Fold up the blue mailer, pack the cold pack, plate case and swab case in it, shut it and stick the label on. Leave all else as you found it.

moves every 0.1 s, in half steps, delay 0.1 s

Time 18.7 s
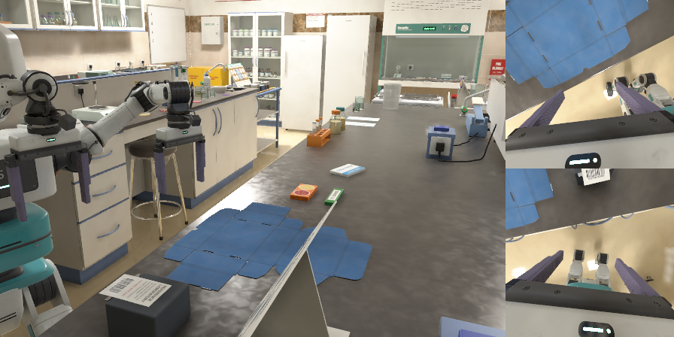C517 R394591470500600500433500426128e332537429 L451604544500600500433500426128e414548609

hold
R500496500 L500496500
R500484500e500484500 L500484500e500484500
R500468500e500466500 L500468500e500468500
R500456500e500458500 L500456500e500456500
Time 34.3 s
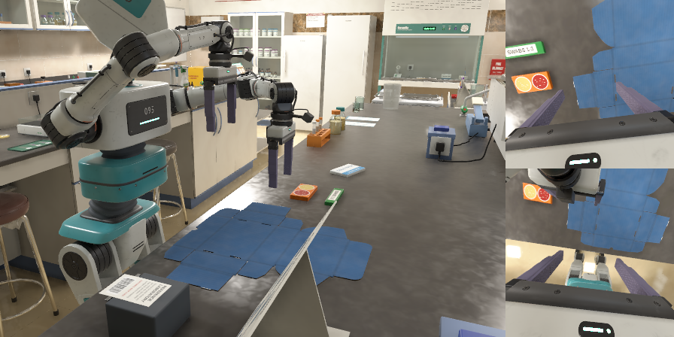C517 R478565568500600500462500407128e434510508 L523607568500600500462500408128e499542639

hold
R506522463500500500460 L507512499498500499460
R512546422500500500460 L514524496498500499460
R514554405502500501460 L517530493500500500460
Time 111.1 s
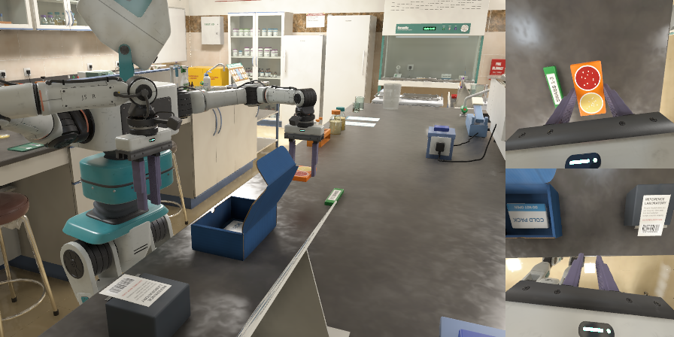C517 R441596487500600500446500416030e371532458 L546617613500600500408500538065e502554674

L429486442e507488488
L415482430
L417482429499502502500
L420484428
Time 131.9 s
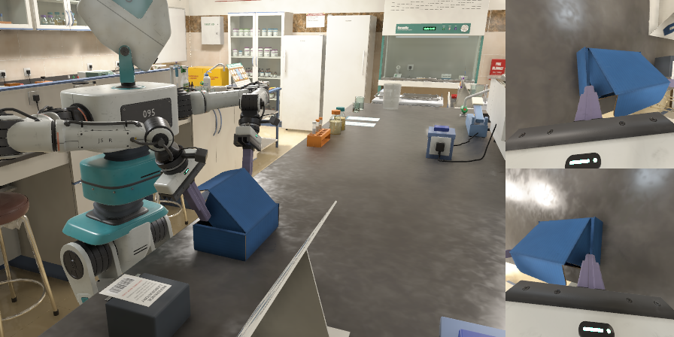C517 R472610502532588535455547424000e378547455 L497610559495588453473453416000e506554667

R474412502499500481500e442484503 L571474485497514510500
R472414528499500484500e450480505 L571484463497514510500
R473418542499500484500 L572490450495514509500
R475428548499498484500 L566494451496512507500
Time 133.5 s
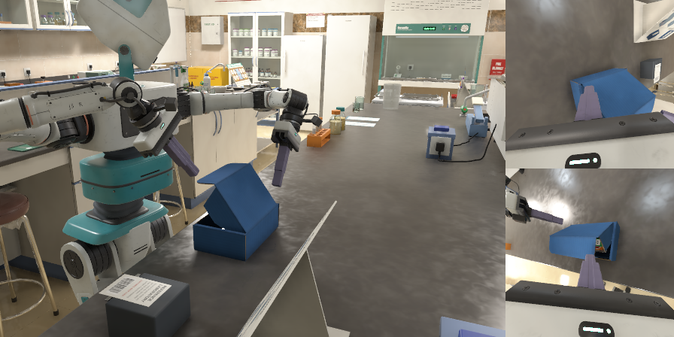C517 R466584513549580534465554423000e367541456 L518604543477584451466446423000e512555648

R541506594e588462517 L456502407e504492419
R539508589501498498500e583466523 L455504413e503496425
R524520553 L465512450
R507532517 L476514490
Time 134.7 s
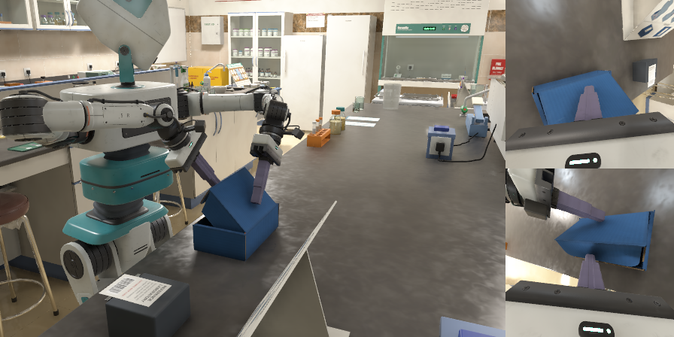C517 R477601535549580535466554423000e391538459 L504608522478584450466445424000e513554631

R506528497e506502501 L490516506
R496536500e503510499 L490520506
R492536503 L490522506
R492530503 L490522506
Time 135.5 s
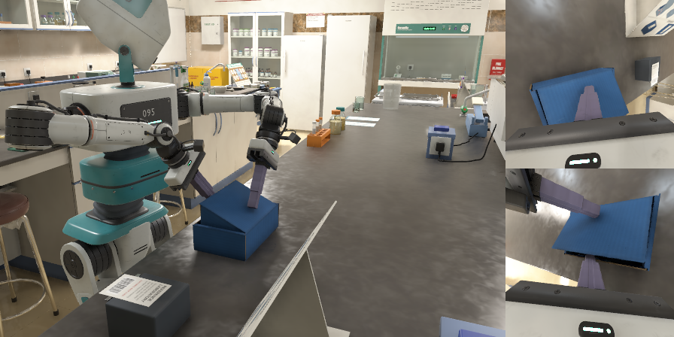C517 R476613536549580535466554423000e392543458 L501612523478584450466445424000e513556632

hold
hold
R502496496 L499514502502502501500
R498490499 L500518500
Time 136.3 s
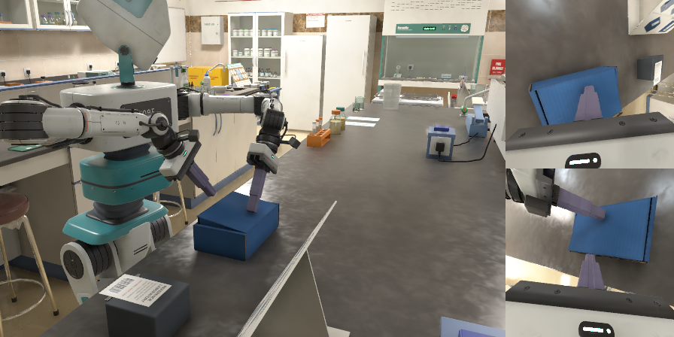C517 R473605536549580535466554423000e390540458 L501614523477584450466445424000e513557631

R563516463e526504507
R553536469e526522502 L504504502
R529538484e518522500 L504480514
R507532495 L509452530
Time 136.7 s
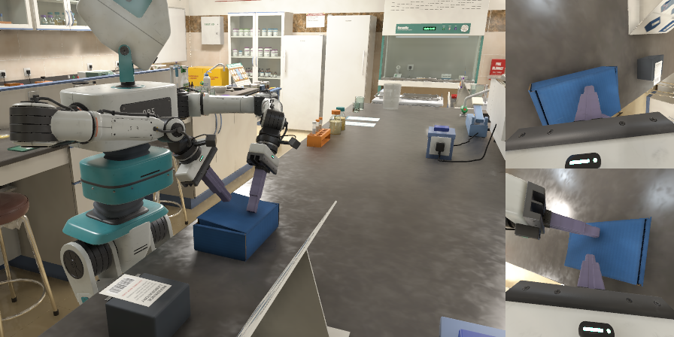C517 R485609530549580535465555424000e394541459 L501614523477584451466445423000e513557632

R497530501 L511444549
R497528501 L509454561
R497524501 L509464568500502500500e492484566
R500514500 L510472566
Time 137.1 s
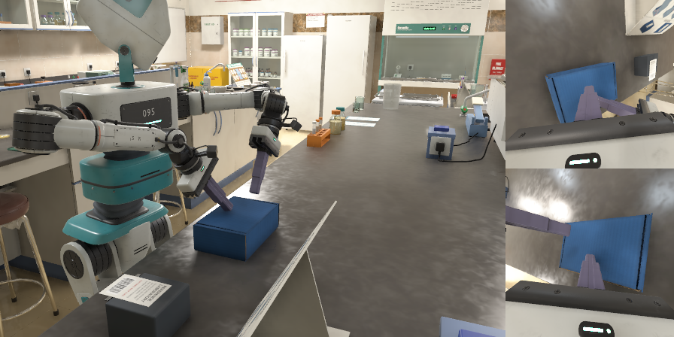C517 R485615530550580535465555424000e395545459 L503604535478584450465445424000e513554641

L505484541
R500504500 L501494514
L500500500
hold
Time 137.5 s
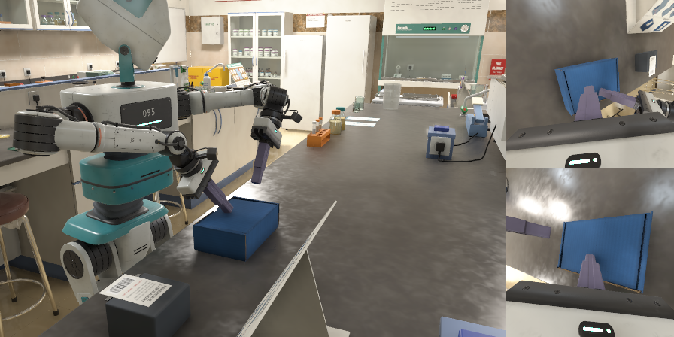C517 R485616530550580535465555424000e396545459 L504600542477584450465445424000e512552650

hold
hold
R496476495488490501500 L503502504501504498500
R493452487476478499540 L503502508503508495500
R489448474472474497540 L502500513504508493500
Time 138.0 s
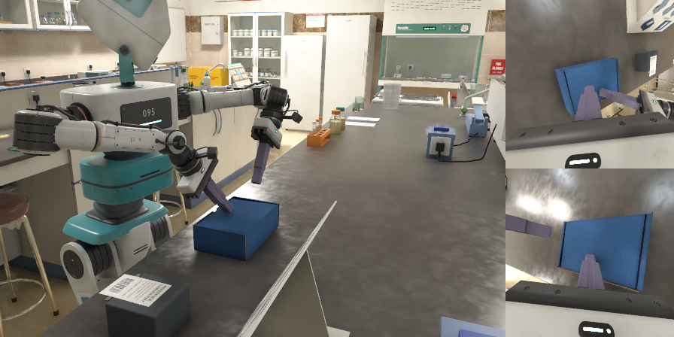C517 R485614529548581533467552421000e396544459 L504601542477584451464446424000e512552649

R480462460474476498540 L501500512503508495500
R474476446474476498540e464480495 L501500512503510495500
R473486436474474498533e457490491 L502500513503510495500
R470490432474474498500e453494491 L502500513501508494500
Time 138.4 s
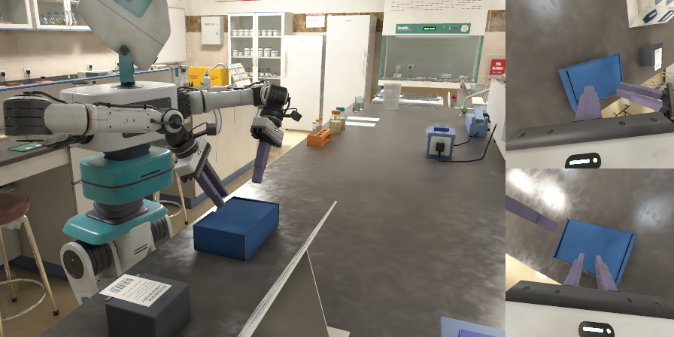C517 R481605521545586525485535408038e391538459 L504601545477586455456449426000e511552650

R468492431472476497500 L502500510501508494500
R467492433472476497500 L501500512504508493500
R467492433474476498500 L501500512504508493500
R467492433474476498500 L502502510503510495500
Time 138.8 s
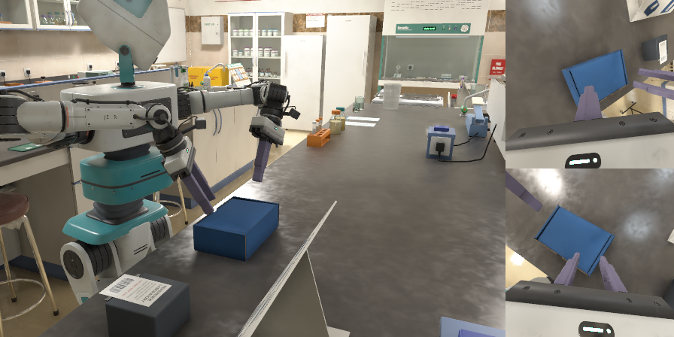C517 R474603506543589516504516401050e380538457 L505601547479588457449453428000e511551650

R467494433472476497500 L503502511503510495500
R466496432471474498500 L502502513503508495500
R463498433473474499500e448508500 L501500512503508495500
R464498436472476497500 L501500512503510495500
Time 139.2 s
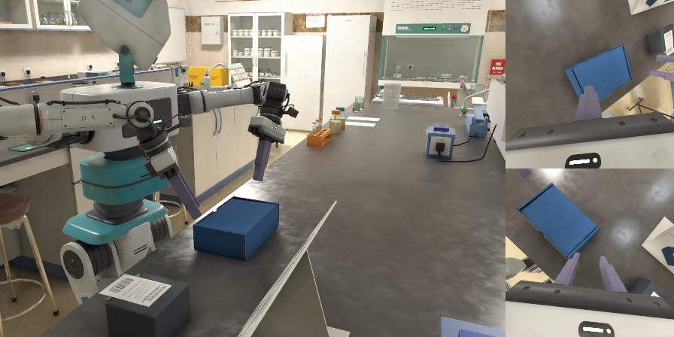C517 R467602491543590506523495403050e369541456 L505601550480590460442457431000e511551651

R464500436472476497500 L501502512504510493500
R461502437474476498500 L503502511504508493500
R458504437474476498500 L503500511503508495500
R458504437472476497500 L501500512503508495500
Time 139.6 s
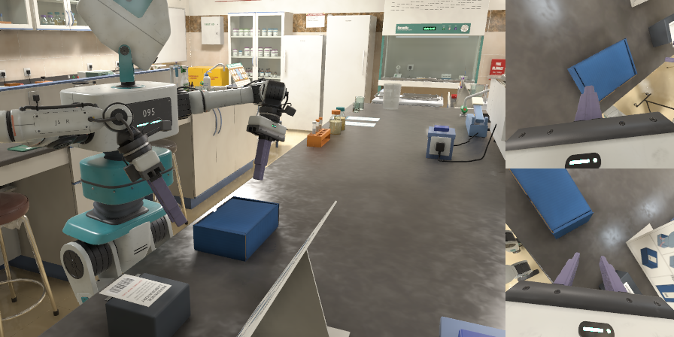C517 R458602477545589497541476412050e356545457 L506601552482591464436461434000e511550651

R458506437471476498500 L501500512503508495500
R458508437471476498500 L501500512503510495500
R457508439474476498500 L502500513503510495500
R456508438474476498500 L502500513504508493500
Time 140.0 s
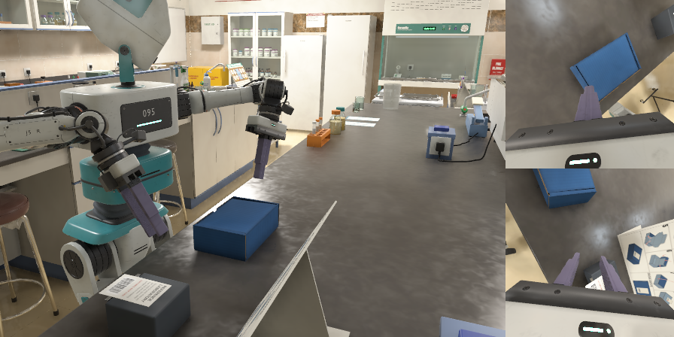C517 R449603463549586487555458428050e342552460 L506601555483593467430465438000e511549651

R456508438472476497500 L502500510504508493500
R457508439472476497500 L502502510503510495500
R457508441474476498500e448540538 L502502513503510495500
R456510438474476498500 L502502513503508495500
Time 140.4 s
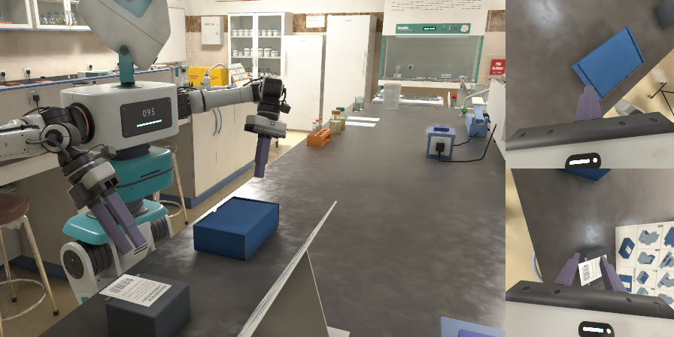C517 R439605449554582480565444449050e329560467 L506601557485594470424470442000e511549652

R458508442474476498500 L502500510503508495500
R473506465482486500500 L501500507
hold
hold
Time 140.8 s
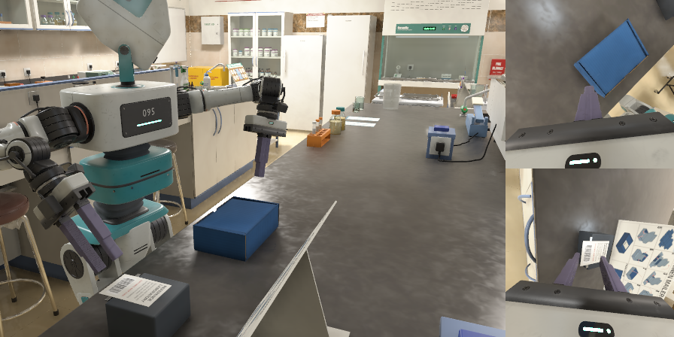C517 R431607438559577476571436470050e320567474 L506601560487595472420473446000e511548652

R500500500500500500500
hold
hold
R520530492500500500495
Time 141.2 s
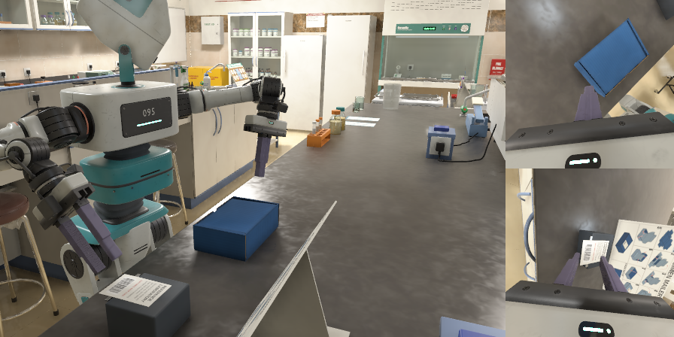C517 R431606438559577475571436471050e320567474 L507601560487595472420473446000e511548652

R537556486
R537554486
R526534489
R515506492
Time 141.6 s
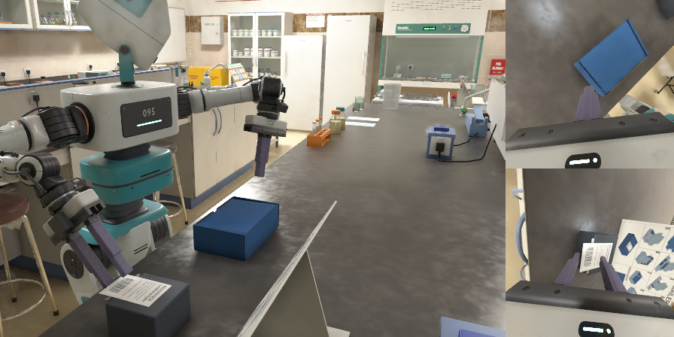C517 R437615436559577475571436471050e324564470 L507601560487595472420473446000e511548652

R508482497
R508468497
R508470497500500500475
R495494502
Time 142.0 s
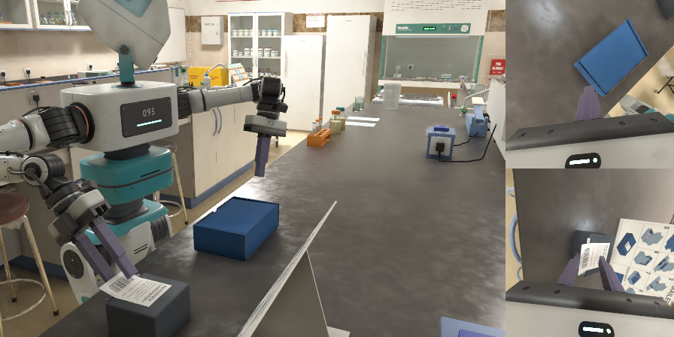C517 R439614435559577475571436471045e326562468 L506601560487595472420473446000e511548652

R486518506500500500485
hold
R500502500
hold
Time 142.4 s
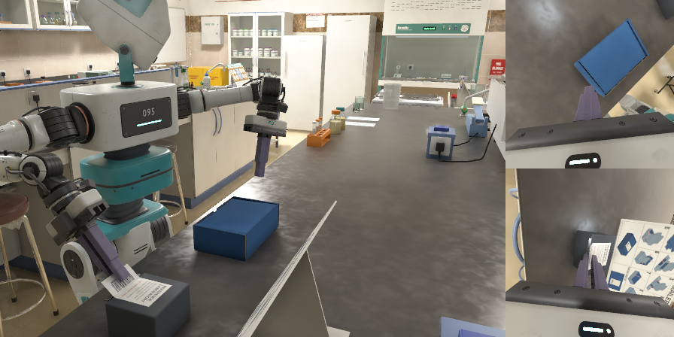C517 R438614435559577475571436471007e325563469 L506601560487595472420473446000e511548652

R503498499500500500493
hold
R500500500
hold
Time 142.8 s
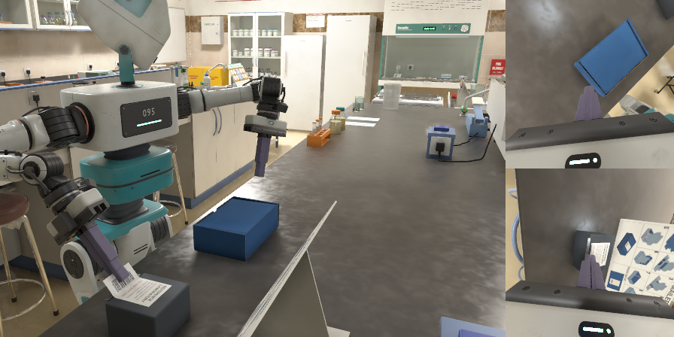C517 R439613435559577475571436470000e325562469 L506601560487595472420473446000e511548652

R501496498
R503486499
R506474497
R512466495
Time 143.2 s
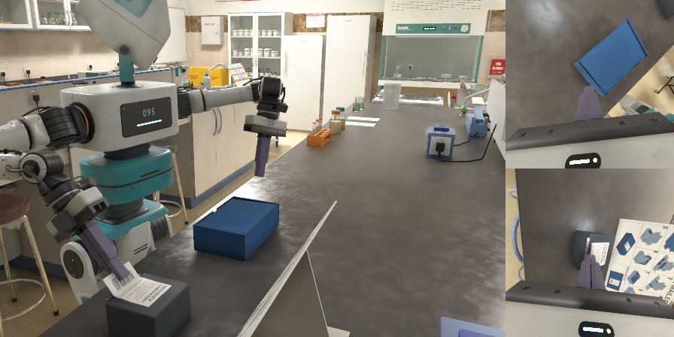C517 R439612435559577475571436470000e326562469 L506601560487595472420473446000e511548652

R520456492
R528446490
R534436486
R539428482
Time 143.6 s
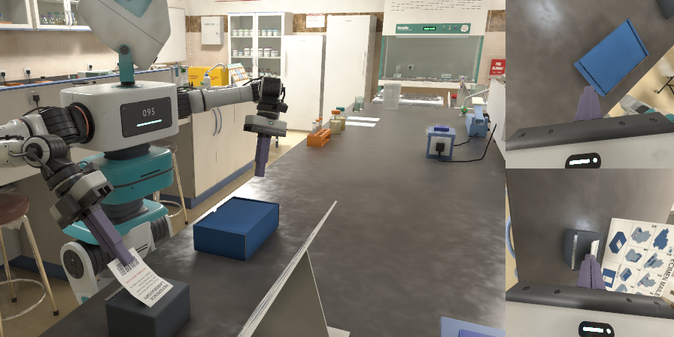C517 R443603434559577475571436471000e330560466 L506601560487595472420473446000e511548652

R533440486
R516470495
R503494499
hold
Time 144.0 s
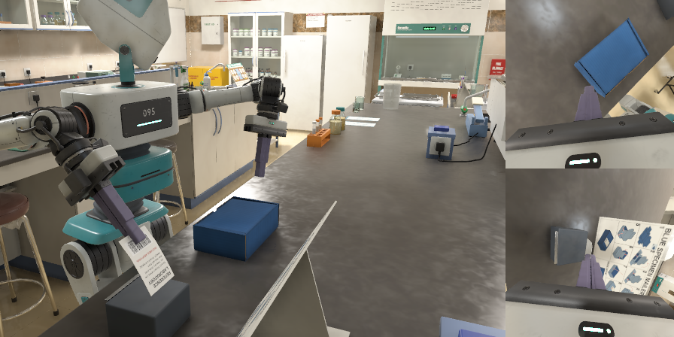C517 R449591431559577475571436471000e337555462 L507601560487595472420473446000e511548652

hold
hold
R519500542
R540498582
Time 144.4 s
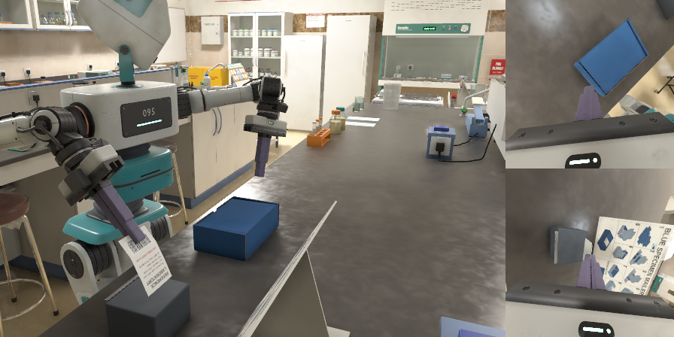C517 R449591431559577475571436471000e337555462 L507601560487595472420473446000e511548652

R550496599e539470487
R549498600
R548496598
R546498597502502501500
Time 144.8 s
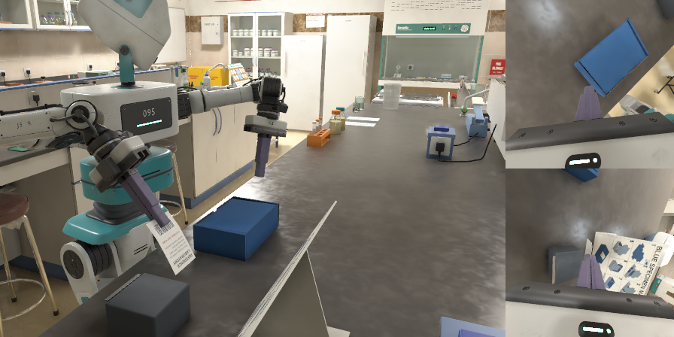C517 R459590451559576475571436471000e345549459 L507601560487595472420473446000e511549652

R547498599
R547498599e584452495
R548498598e591448503
R546498597e599450509 Le496494503
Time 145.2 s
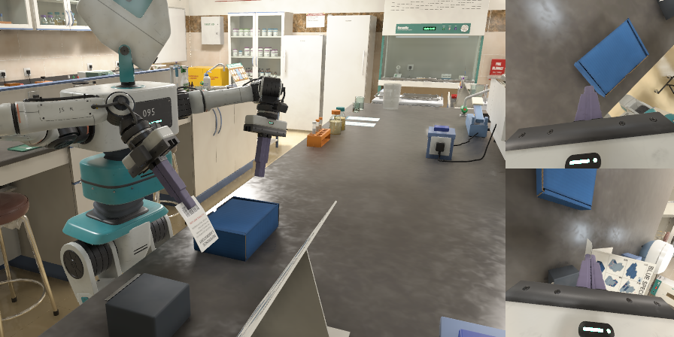C517 R469590472559577474571436470000e362540457 L507601560487595472420473446000e511549652

R548498598e603456518
R548498598e608458530
R548496598501502498500
R546498597
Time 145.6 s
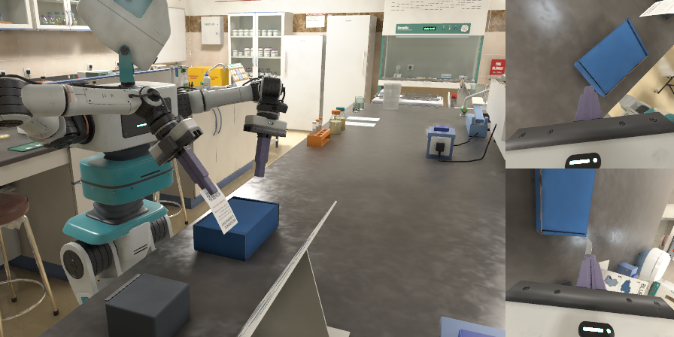C517 R478590491558577474571436470000e385529461 L506601560487595472420473446000e510548652

R544508596
R543520590e594484557
R532530571
R520534549
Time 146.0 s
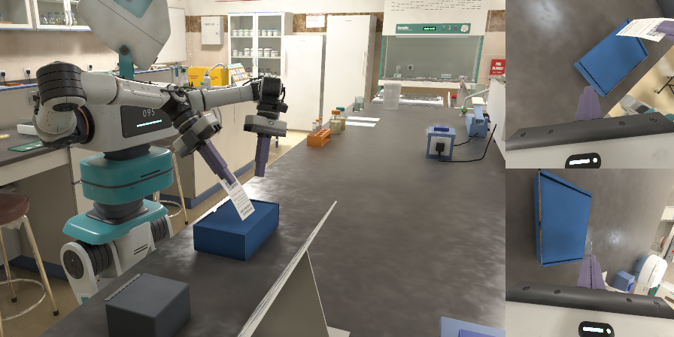C517 R489591515558577474570436469000e408524472 L507601560487595472420473446000e510548652

R502528526
R486520513 L499502493
R477520510 L495508459
R477526510 L490514420
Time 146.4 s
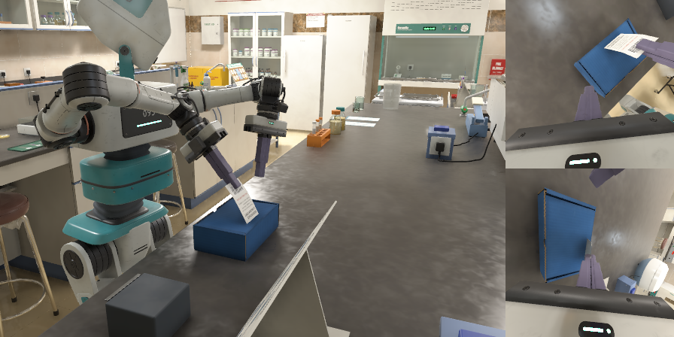C517 R491597522559576474570436469000e415525477 L507601560487595472420473446000e511548652

R478534507 L488516403
R478538507 L488518403498498499500e505494410
R482540509 L484522406
R485538508 L481526408
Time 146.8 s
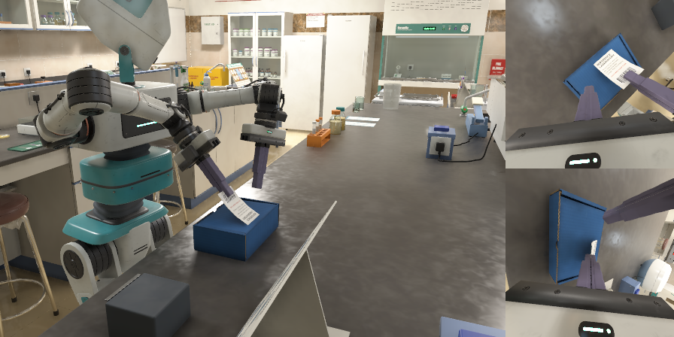C517 R485604524559576474570436469000e417528477 L504605540487595473420473446000e513548634

R491532504 L474536412
R495524502 L472538420
R497512501 L480524451
hold
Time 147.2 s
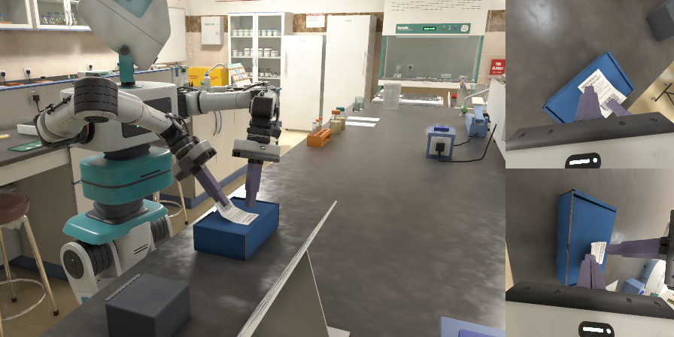C517 R483611525559576474570436469000e420532477 L499612521487595472420473446000e511550615

L502500501
L502500501
R500500500
hold
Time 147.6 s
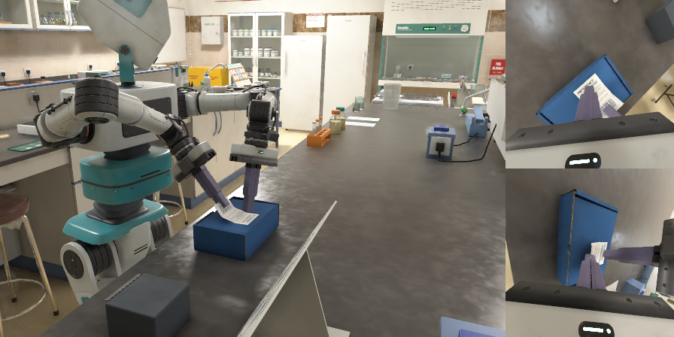C517 R483612525559577474570436469000e420532477 L498613519487595472421473445000e510551613

L500502500
L502510501
L504518502
L503522504
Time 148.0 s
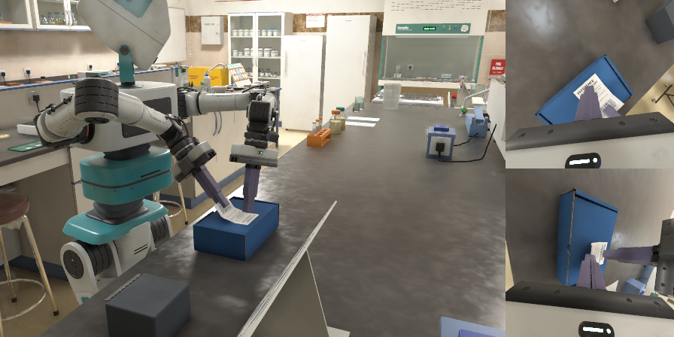C517 R483612525559577474570436469000e420532477 L498614519487595472421473446000e511552613

L501522503
L500514500
hold
hold
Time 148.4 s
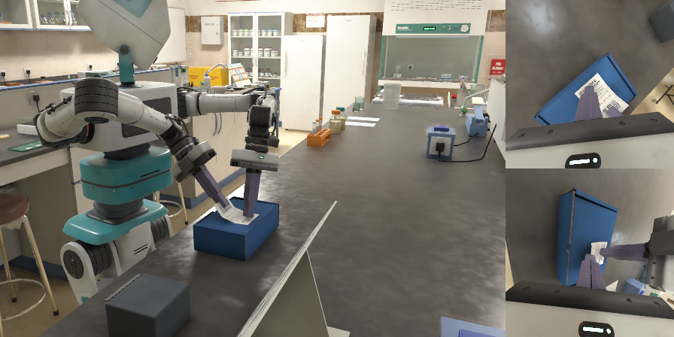C517 R483612525559576474570435469000e420532477 L499616519487595471420473446000e511553614

L500512500
hold
R500500500502500501514
hold
hold
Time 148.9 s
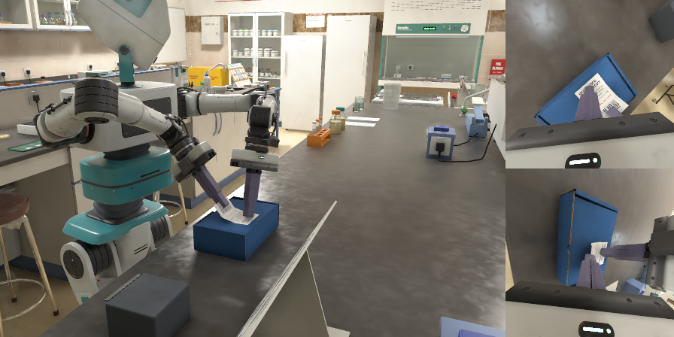C517 R483612525559576474570435469000e420532477 L499617519487595471421473446000e511553614

R500500500500500500500
hold
hold
R500498500
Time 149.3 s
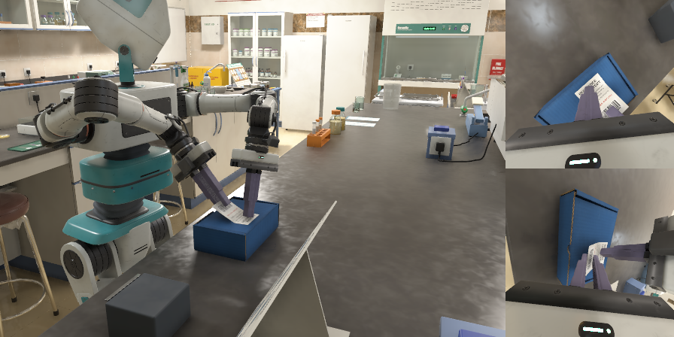C517 R483612525559577474570436469014e420532477 L499617519487595471421473446000e511553614

R492488503
R482476509e491476504
R477470508 Le499494497
R477472506499500502540 L500510500
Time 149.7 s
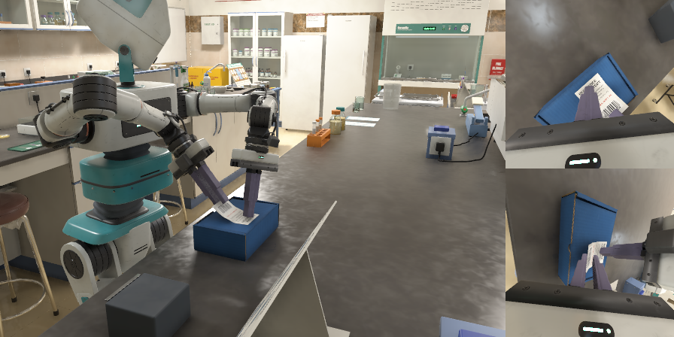C517 R481610526559577474570436469014e419530477 L499617519487595471421473446000e511553614

R471480487503500508540 L500496500
R463490467506500514540 L494484503
R460494456508500515540 L467484514
R460494456507500517540 L441496526
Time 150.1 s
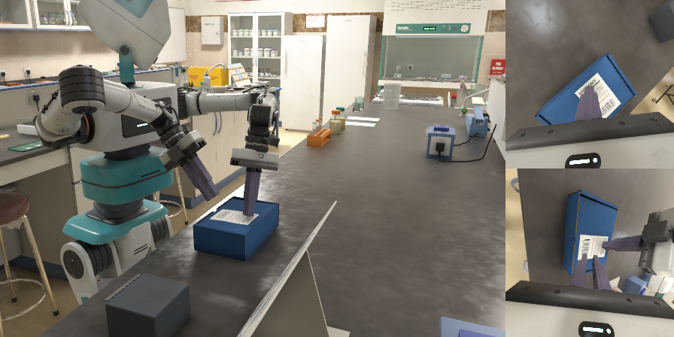C517 R474604523554580476573440467014e412526473 L498615520487595472421473446000e511551614

R462494457509500518540 L456516520
R466492453509500518540 L485528508
R472492449509500518521 L499522502502500501500
R478490448507500517500
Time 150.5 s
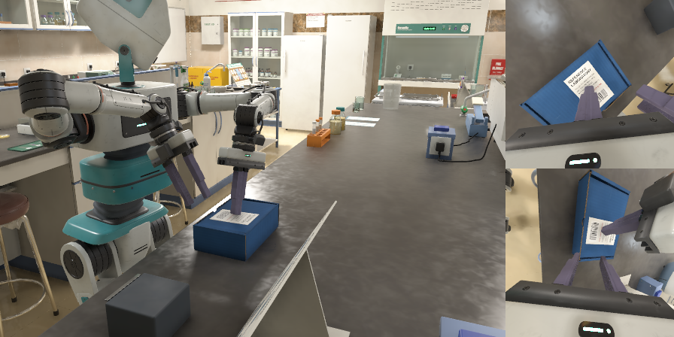C517 R466603515545587480580451465050e396528464 L490616523488595471421473445000e511552617

R483490446507500517500
R489488444506502519500e463504489 L500512500
R496488444506502519500e474502493
R499486445507500517500e480504494
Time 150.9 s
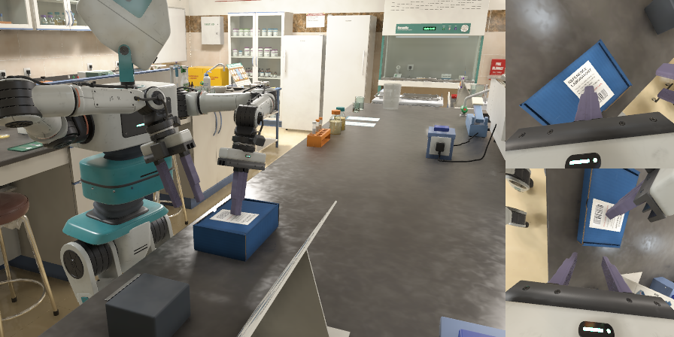C517 R462601504533593486585464462061e385531460 L490617523488595471421473445000e511552617

R500486444508500515500
R500486444506500514500
R500486444505500516500
R502486449505500516500 L500510500
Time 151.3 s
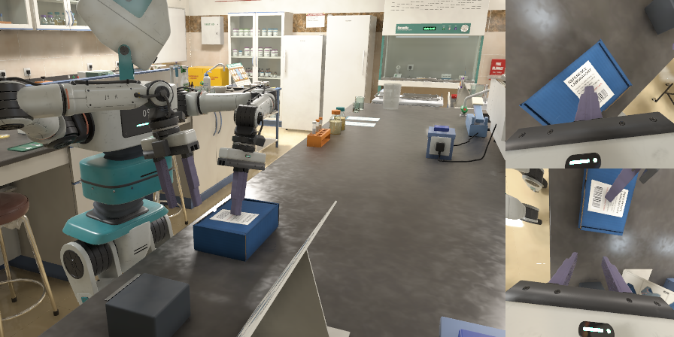C517 R461597490520598492589479460061e382532459 L490617523488595472421473445000e511552616

R501492469 L500496500
R501500489 L495484502
R501500498 L467482514
L443494526e501484514
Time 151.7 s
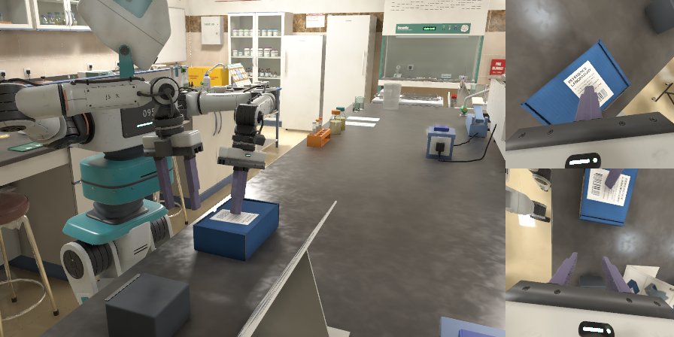C517 R461595483513599495591486460061e383533459 L489615524487595472421474445000e511551616

L456516520
L485528508
L499524502
hold
